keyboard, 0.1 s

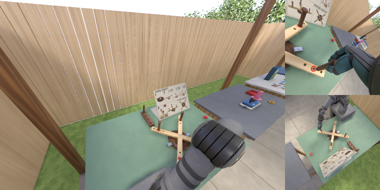R 461 565 386, 0 100 0, 56 0 83, 11, tips 13 26 104, 17 49 104, 4 51 105. Base. Camera 728, 0 55 84, 100 0 0

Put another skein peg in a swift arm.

> a1 f2 w1 x11
